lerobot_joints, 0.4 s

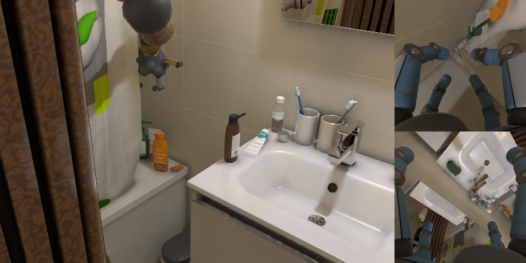R joints -24 96 93 94 85 87 20, 694 -472 1469, 0 0 -100, 0 100 0, 195, tips 0 -110 179, 109 0 179, 0 109 179, -109 0 179. L joints -37 37 96 76 -40 -37 30, 704 530 1010, 38 48 -79, -8 -83 -55, 61, tips 0 40 179, 40 1 179, 0 -40 178, -40 0 178. Torso joints 756. Camera -276 -533 1517, 69 57 -46, 64 -76 2
{"right_j1.pos": -23.8, "right_j2.pos": 95.5, "right_j3.pos": 93.0, "right_j4.pos": 93.8, "right_j5.pos": 84.8, "right_j6.pos": 86.6, "right_j7.pos": 20.2, "right_grip.pos": 100, "right_thumb_x.pos": 0.0, "right_thumb_y.pos": -109.6, "right_thumb_z.pos": 178.9, "right_index_x.pos": 109.4, "right_index_y.pos": 0.0, "right_index_z.pos": 179.0, "right_middle_x.pos": 0.0, "right_middle_y.pos": 109.4, "right_middle_z.pos": 179.0, "right_ring_x.pos": -109.4, "right_ring_y.pos": 0.0, "right_ring_z.pos": 179.0, "left_j1.pos": -37.0, "left_j2.pos": 37.0, "left_j3.pos": 96.3, "left_j4.pos": 76.1, "left_j5.pos": -40.1, "left_j6.pos": -37.2, "left_j7.pos": 30.2, "left_grip.pos": 31, "left_thumb_x.pos": 0.0, "left_thumb_y.pos": 40.1, "left_thumb_z.pos": 178.6, "left_index_x.pos": 40.4, "left_index_y.pos": 0.6, "left_index_z.pos": 178.7, "left_middle_x.pos": 0.0, "left_middle_y.pos": -40.1, "left_middle_z.pos": 178.5, "left_ring_x.pos": -40.2, "left_ring_y.pos": 0.0, "left_ring_z.pos": 178.5, "t1.pos": 755.9}

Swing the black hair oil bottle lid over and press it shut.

{"right_j1.pos": -23.8, "right_j2.pos": 95.6, "right_j3.pos": 92.9, "right_j4.pos": 94.0, "right_j5.pos": 84.8, "right_j6.pos": 86.6, "right_j7.pos": 20.1, "right_grip.pos": 100, "right_thumb_x.pos": 0.0, "right_thumb_y.pos": -109.6, "right_thumb_z.pos": 178.9, "right_index_x.pos": 109.4, "right_index_y.pos": 0.0, "right_index_z.pos": 179.0, "right_middle_x.pos": 0.0, "right_middle_y.pos": 109.4, "right_middle_z.pos": 179.0, "right_ring_x.pos": -109.4, "right_ring_y.pos": 0.0, "right_ring_z.pos": 179.0, "left_j1.pos": -47.1, "left_j2.pos": 32.3, "left_j3.pos": 95.9, "left_j4.pos": 83.2, "left_j5.pos": -31.8, "left_j6.pos": -44.9, "left_j7.pos": 21.1, "left_grip.pos": 47, "left_thumb_x.pos": 0.0, "left_thumb_y.pos": 57.5, "left_thumb_z.pos": 178.6, "left_index_x.pos": 57.5, "left_index_y.pos": 0.1, "left_index_z.pos": 178.7, "left_middle_x.pos": 0.0, "left_middle_y.pos": -57.7, "left_middle_z.pos": 178.5, "left_ring_x.pos": -57.4, "left_ring_y.pos": 0.0, "left_ring_z.pos": 178.5, "t1.pos": 755.9}
